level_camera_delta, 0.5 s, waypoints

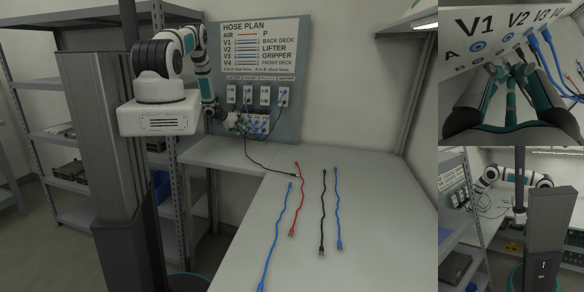R 143 433 1325, 79 58 20, 0 34 -94, 10, tips 0 -13 147, 13 -4 146, 8 10 147, -8 11 147, -13 -4 147. Base. Camera 530, -1 37 93, 100 2 0

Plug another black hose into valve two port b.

R504499505499500501490t500500500i500500500m485500495r512496495l500500499 B500500500
